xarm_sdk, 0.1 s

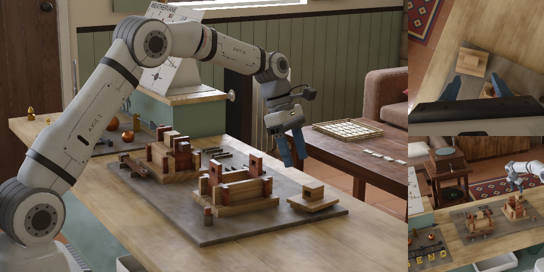R 712 48 130, 16 -30 -94, -88 -47 0, 64. Camera -200 -1223 646, 44 85 -29, 89 -46 0
arm.set_servo_cartesian([712.2, 48.3, 129.7, 179.8, -19.5, -61.6])
arm.set_gripper_position(497)

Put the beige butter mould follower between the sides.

arm.set_servo_cartesian([735.7, 26.6, 109.3, 180.2, -20.1, -74.2])
